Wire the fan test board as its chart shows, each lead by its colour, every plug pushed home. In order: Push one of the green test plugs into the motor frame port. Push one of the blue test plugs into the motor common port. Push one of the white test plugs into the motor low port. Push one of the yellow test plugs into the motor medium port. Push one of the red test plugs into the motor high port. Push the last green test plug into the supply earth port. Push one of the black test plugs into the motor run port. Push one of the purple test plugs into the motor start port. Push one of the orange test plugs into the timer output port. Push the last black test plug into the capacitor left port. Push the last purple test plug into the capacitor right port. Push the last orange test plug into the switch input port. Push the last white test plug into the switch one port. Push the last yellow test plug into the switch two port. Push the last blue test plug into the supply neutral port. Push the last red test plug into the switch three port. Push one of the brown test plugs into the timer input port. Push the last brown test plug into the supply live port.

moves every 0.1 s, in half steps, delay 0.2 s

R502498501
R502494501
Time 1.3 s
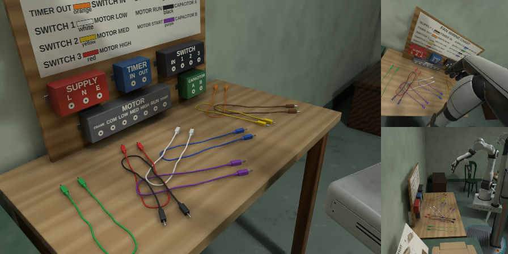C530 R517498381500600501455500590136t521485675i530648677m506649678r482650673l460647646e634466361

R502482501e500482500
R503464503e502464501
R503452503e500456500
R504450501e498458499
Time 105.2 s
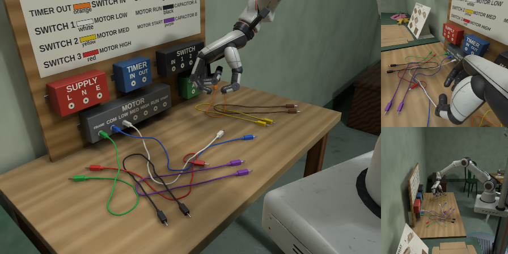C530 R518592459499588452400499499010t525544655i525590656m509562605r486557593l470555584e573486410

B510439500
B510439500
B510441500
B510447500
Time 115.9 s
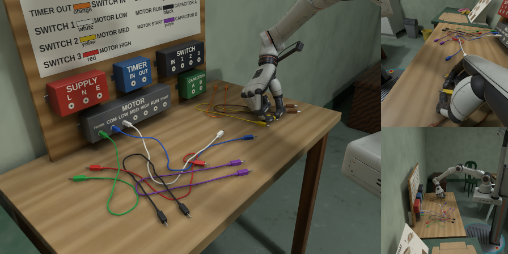C530 R565626481532587462423501436003t525549654i526582656m509564589r486561579l469559572e597516449

Rt500497500m500497510r500497508l501497507
Rm500499510r500499506l501499504
Rm500500508r500500504l501498507
Rr500500503l501499506
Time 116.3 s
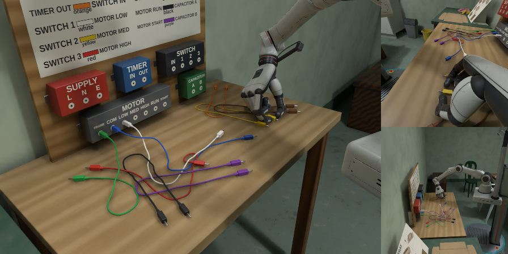C530 R565626481532587462423501436010t525544654i525589656m509561598r486557586l469557577e597516449

Rm499500503r500500503
Rr500500503
Rm500500501r500500503l501500501
R503494499r500500503
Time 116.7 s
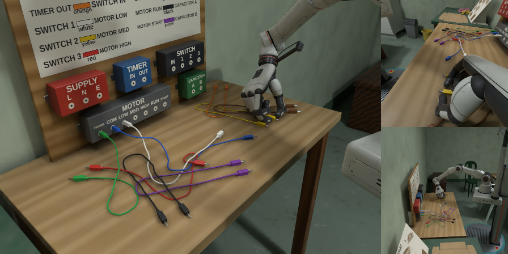C530 R565626481532587462423501436010t525544654i525589656m509561605r486558591l469555584e597516449

R501492498
R496492505
R490496511
R492502510
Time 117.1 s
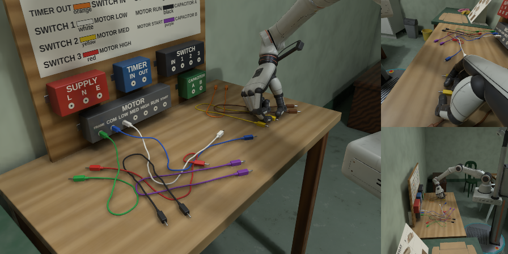C530 R564625481532587462423501437010t525544654i525589656m509561605r486557593l470555584e597516449

R497508501
R501506498
R501502498
hold
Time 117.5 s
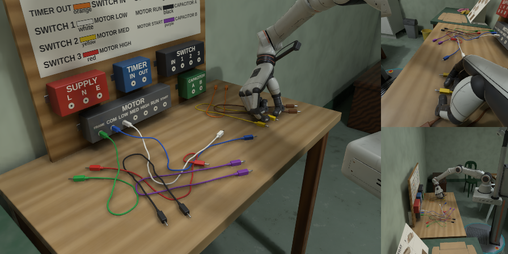C530 R563626483532587462423501437010t525544654i525589656m509561605r486557593l470555584e597519449

hold
Rt499500500
R500500500t499505500i500496500
R499500504
Ri501495500
R500500500t500502500i501495500
Rt499502500
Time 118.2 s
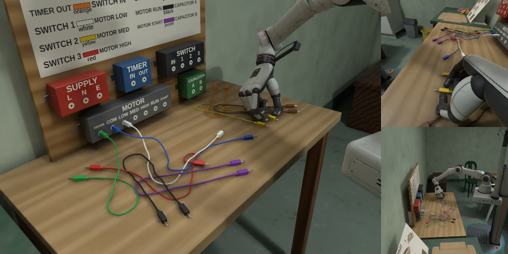C530 R563626484532587462423501437004t525548654i525586656m509561605r486557593l470555584e597520449

Rt499502500i500495500
Rt499503500i500495500
Rt500502499i500497499
Rt501511495i502489494m500500497r500500497l500501497
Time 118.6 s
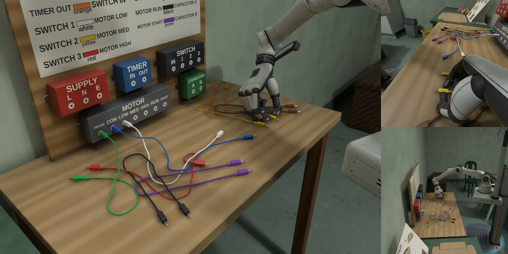C530 R563626484532587462423501437000t525550654i526581657m509561605r486557593l470555584e597520449

R501500498t502519491i504482490m500500495r500500496l501500496
R501498498t502519491i504482490r500500496l501501496
Rt501515494i503486493m500500495r500500496l501501496
R501494498t500511496i502490495m500500496r500500496
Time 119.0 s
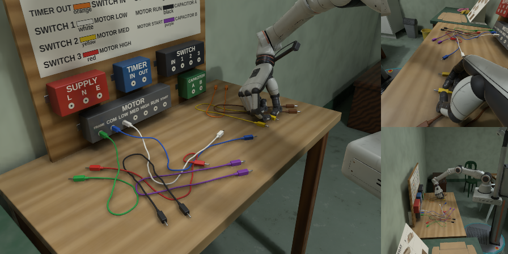C530 R562626484532587462423501437000t525551654i526579656m509562601r486557590l470556581e597520449

R501488498t501509496i502491495m500500496r500501496l500501497
R501478498t500509496m500500496r500501496l500501497
R501472498m500500496r500501496l500501497
R497470497500506500500m500500496r499501496l500501497
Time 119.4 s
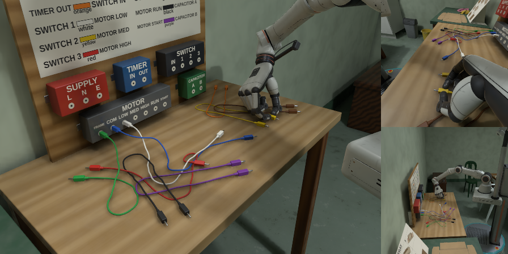C530 R562624484532587462423501437000t525551654i526579657m509562595r486558584l470558576e597518449

R491470495499514497500m500501496l500501497
R484468492497522497500r499502498l500501498
R475466492497530497500t501510495i502490494m500502498
R470464488497534497500t501512494i502488493r500502499
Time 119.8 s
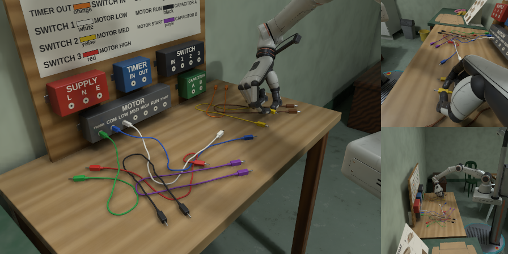C530 R561619483530586460419502442000t525551654i526579657m509562590r486559581l469559573e597513448

R469464487498536495500t501514493i502486492
R467468486498536495500t502517492i503484491
R464472488499536497500t502519491i504482490
R464476488499536497500t502521489i504480488
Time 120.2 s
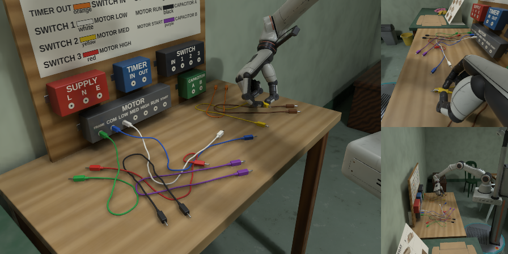C530 R552611479522584450406505467000t525552654i526579657m509564589r486561580l469559572e599503445

R464480488497536497500
R461484484497536497500
R459488484497536497500t502520489
R460490486499536496500
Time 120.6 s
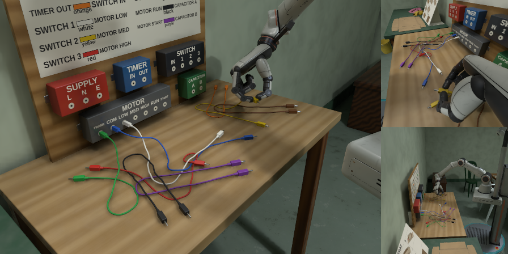C530 R545607477512582444401508490000t525552654i527579657m509564589r486561580l469559572e599494441

R460494486499538496500
R459494484499538496500
R461494484497536497500
R459494484497534497500
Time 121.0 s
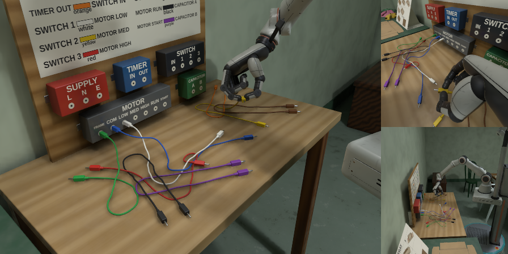C530 R535606473500581441402512517000t525552654i527579657m509564589r486561580l469559572e599486435

R459494484499536496500
R459494484499536496500
R459494484498536495500
R459496484498536495500
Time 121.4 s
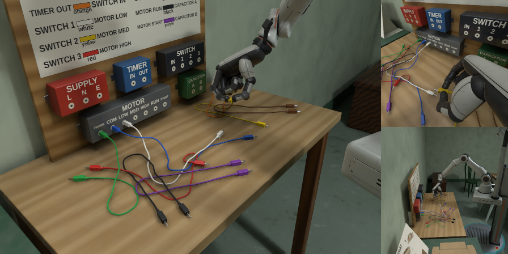C530 R524604470485579441412517545000t525552654i527579657m509564589r486561580l469559572e597479429

R459496484498536495500
R461496484498536495500
R460496482499536496500
R460496482499536496500
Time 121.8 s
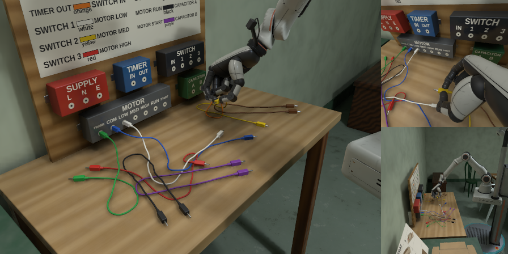C530 R515604467475578443426522563000t525552654i527579657m509564589r486561580l469559572e594474423

R460496482498536495500
R460496482498536495500
R460498480498536495500
R462496481499536496500
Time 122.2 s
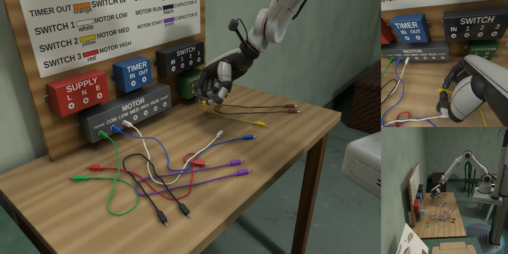C530 R504604464461578451450527582000t525552654i527579657m509564589r486561580l469559572e590470415

R462496483499536496500
R462496481498536495500
R462496483499536497500
R462498483499536497500
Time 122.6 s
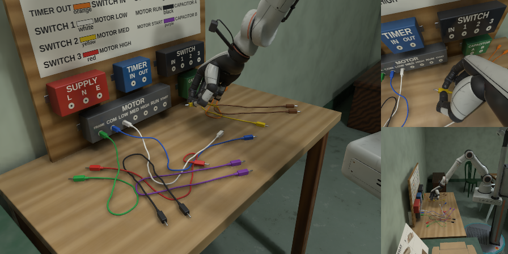C530 R496604461453579460471530591000t525552654i527579657m509564589r486561580l469559572e586467408

R464500481499536497500
R463496485499536497500
R463498483499536497500
R463498485499536497500
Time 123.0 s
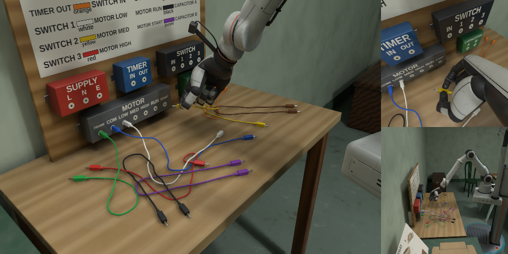C530 R487603458445579473498531595000t525552654i527579657m509564589r486561580l469559572e580467402

R465498486501534498500
R462498487500536500500
R464498488500536500500
R463498489502536501500
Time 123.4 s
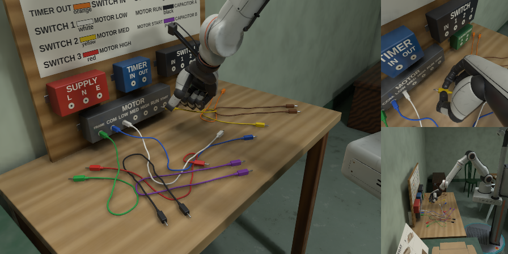C530 R478603456440579490528532591000t525552654i527579657m509564589r486561580l469559572e573470396

R463498489502536501500
R465500490500534500500
R465500490500534500500
R467498491502534501500
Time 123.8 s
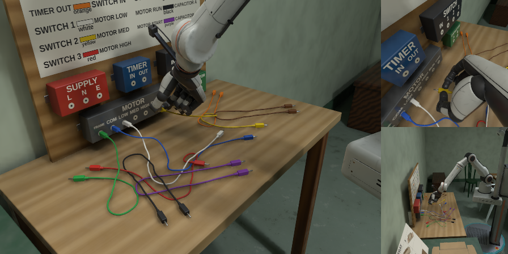C530 R470603456439579506549532581000t525552654i527579657m509564589r486561580l469559572e565475393

R473498493501530503500
R477510498501520503500
R480532510
R482544515
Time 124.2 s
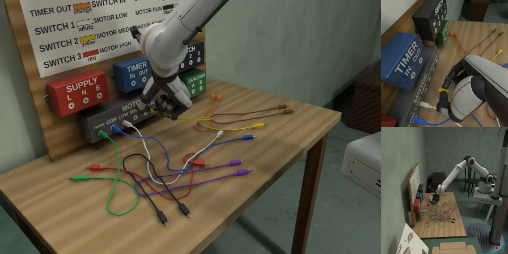C530 R464604455441578520566532568000t525552654i527579657m509564589r486561580l469559572e558482390

R489538513
R493526508
R498518506
R499508502t502516492i502484490m500500499r500501499l500500499
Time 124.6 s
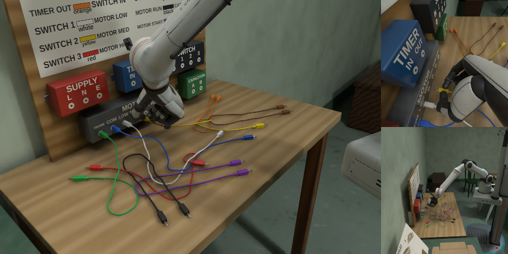C530 R460612458442578522568532567000t525552654i527579657m509564589r486561580l469559572e553490393

Rt501512494i501488493m500501498r499502498l500501498
Rt501510496i502490495r499501498l500501499
Rr500500499
R502498501m500500501l501499501
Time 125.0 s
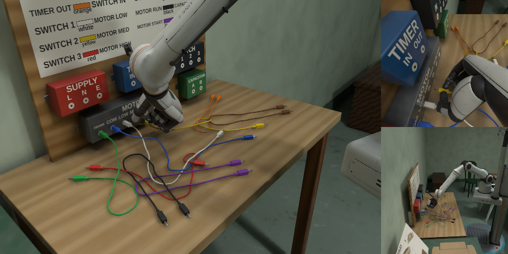C530 R459614458442578522567532567000t525552654i526579657m509565588r485562578l468560571e553491393

hold
R501496503497500497500
R499494504494502494500
R496494505491502490500t501511495i502489494m500499501r500500501
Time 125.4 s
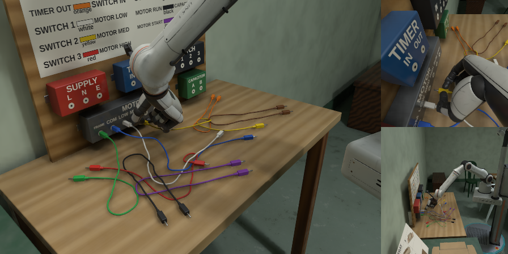C530 R459615458442578521567532567000t525552655i527579657m509565588r486562578l468559571e553491393

R496494507491500489500t500510496i501490495
R496494507493500491500t501512494i502488493
R496496507t501514493i502486492
R493498508t501510495i502489494m500500499r499500499
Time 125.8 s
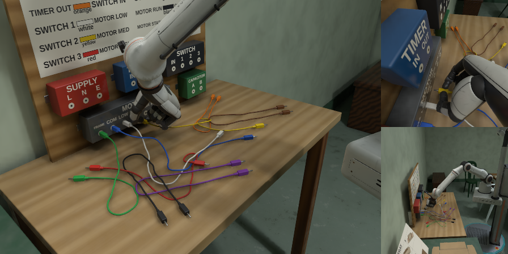C530 R458614460448584517570530564000t525552655i526579657m509564589r486562579l469559572e552494395

R496500507t501510496i502490495
R496498505
R499498502
R500500500t501511495i502488494m500500501
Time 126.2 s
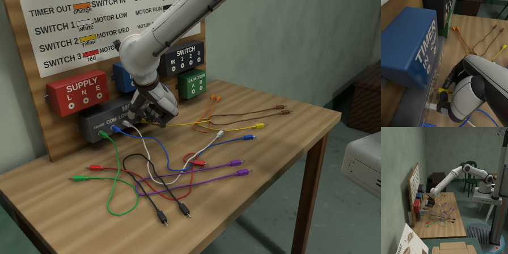C530 R457614461449584516571530564000t525552654i526579657m509564588r485561579l468559572e551496396

Rt501513494i502486493
R502500501t501515492i502484491
R500500500t502517492i503483490
R499498502
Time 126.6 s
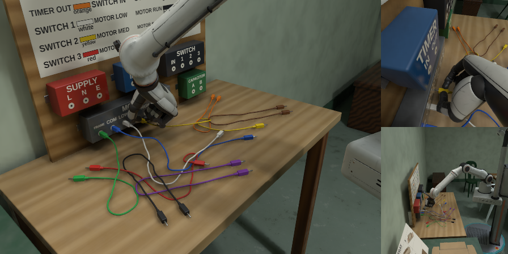C530 R457615462449584517571530564000t525552654i527579657m509564589r485561579l468559572e551497396

R497494501t502513494i499487492m500500499
R494492498t503514493i490487492
Rt505516492i493484490
Rt506516492i502483490
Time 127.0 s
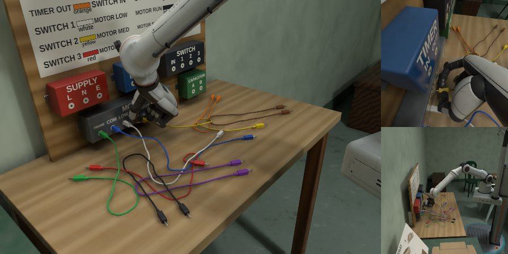C530 R456614462449584517571531564000t522553654i532579657m509564589r485561579l468559572e551497396

R502498501
Rt505518490i494482488m500500501
Rt506520489i494480487
hold
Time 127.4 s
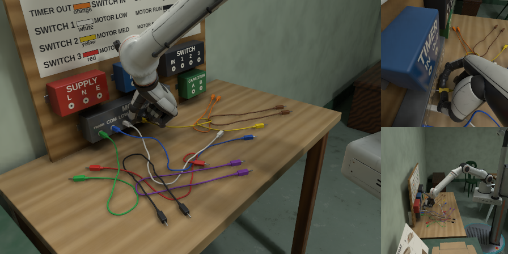C530 R457615462449584517571531564000t523553654i534579657m509564588r485561579l468559572e551497396

Rt507519491i502481489
Rt507515493i503485492m500501499
hold
Rt507517491i503483490
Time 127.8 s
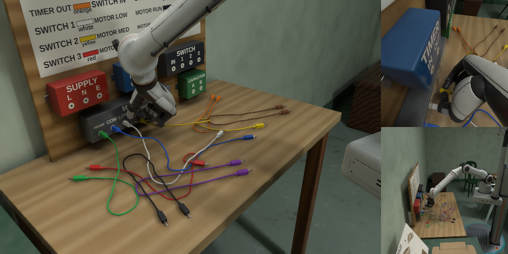C530 R456614462449584517571530564000t523552654i526579657m509564589r485561579l468559572e550497396

R500498500t507521490i503480488m500499500
R497496501t506521489i502479487
R493494502
R491494501t507521489
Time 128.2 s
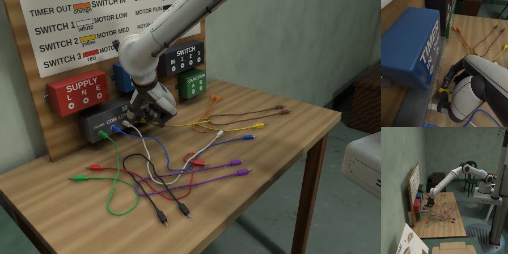C530 R456614462449584517571530564000t524552654i528579657m509564588r485561579l468559572e550497396

R491494501
R492494499t504521490
R491492501
R489494501
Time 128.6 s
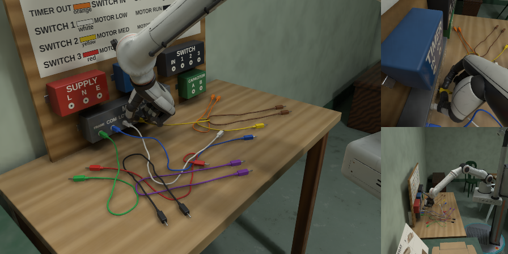C530 R455614462449584517571530564000t524552654i528579657m509564588r485561579l468559572e550499396

R489494502
R489494502
R488494504
R486494504
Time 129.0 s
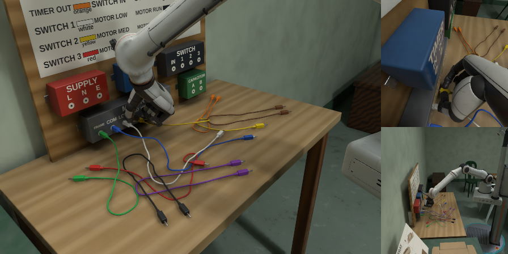C530 R454614463449585517571530564000t522553654i528580657m509564588r485561579l468559572e550500397

R486494504
R486496504
hold
R489494501
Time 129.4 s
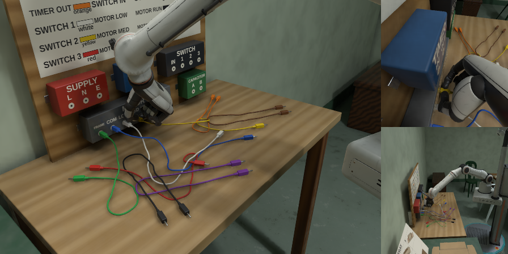C530 R454614464449584517571530563000t522554654i528580658m509564588r485561579l468559572e549501397

hold
hold
R496496501t503510495i501488494
R501496503t500499500i500499500
Ri500501500
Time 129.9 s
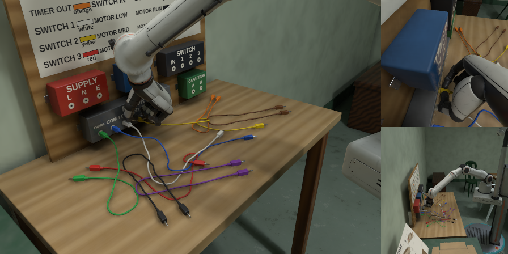C530 R454614464449584517571530564000t522553654i528580658m509564588r485561579l468559572e549500397

R500498500t500499500i500502500
Rt501498500i500502500
R503498499t501497500i500502500
Rt501492500i498508499m500499506r500498505l501498505
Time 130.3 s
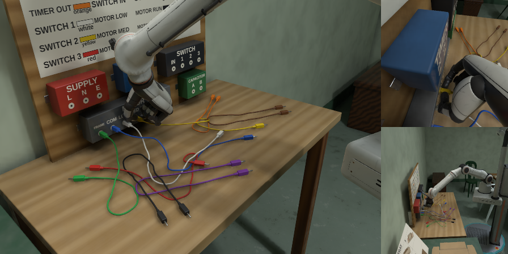C530 R453614464449584517571530564001t522551654i528583658m509564588r485561579l468559572e549500397

R503496499t502494501i498507499m500497510l501498504
R507490498i498504499m500497511r500497510l501498508
R511482493t501499500m499500509r500499506l501499504
R521476488m499501506r500500505
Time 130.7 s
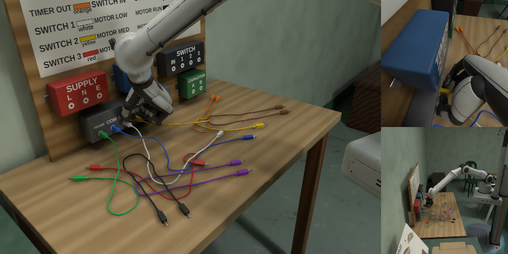C530 R454613464449584517571530564010t524544655i526590657m509561598r485559585l469557577e550500397

R527472482m500501504r500500503l500500502
R533474478r500500503
R529478478r500500503l501500502
R520486486m500500501r500499502l501500502
